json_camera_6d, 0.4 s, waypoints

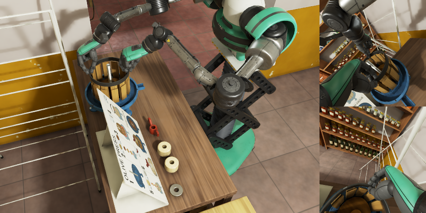R -292 -150 1218, 0 83 56, -100 4 -6, 0, tips 15 39 124, 23 53 125, 7 53 125, -10 43 56, -22 42 51. L -131 -159 1228, -22 69 69, 97 10 22, 0, tips 14 -37 124, 23 -53 125, 4 -52 124, -10 -43 56, -22 -42 51. Base. Camera 1018, 2 -67 -74
{"right": {"position": [-0.292, -0.150, 1.218], "rotation": [0.079, 0.556, -0.827, -0.997, 0.044, -0.065], "gripper": 0.000, "thumb": [0.015, 0.039, 0.124], "index": [0.023, 0.053, 0.125], "middle": [0.007, 0.053, 0.125], "ring": [-0.010, 0.043, 0.056], "little": [-0.022, 0.042, 0.051]}, "left": {"position": [-0.131, -0.159, 1.228], "rotation": [-0.078, -0.718, 0.691, 0.971, 0.101, 0.215], "gripper": 0.000, "thumb": [0.014, -0.037, 0.124], "index": [0.023, -0.053, 0.125], "middle": [0.004, -0.052, 0.124], "ring": [-0.010, -0.043, 0.056], "little": [-0.022, -0.042, 0.051]}, "base": [0.000, 0.000, 0.000]}

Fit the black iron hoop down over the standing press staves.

{"right": {"position": [-0.282, -0.151, 1.219], "rotation": [0.078, 0.556, -0.827, -0.997, 0.043, -0.065], "gripper": 0.000, "thumb": [0.015, 0.038, 0.124], "index": [0.023, 0.053, 0.125], "middle": [0.007, 0.053, 0.125], "ring": [-0.010, 0.043, 0.056], "little": [-0.021, 0.042, 0.051]}, "left": {"position": [-0.138, -0.160, 1.225], "rotation": [-0.080, -0.718, 0.691, 0.971, 0.100, 0.217], "gripper": 0.002, "thumb": [0.014, -0.036, 0.124], "index": [0.023, -0.054, 0.125], "middle": [0.005, -0.053, 0.124], "ring": [-0.011, -0.043, 0.056], "little": [-0.021, -0.041, 0.051]}, "base": [0.000, 0.000, 0.000]}
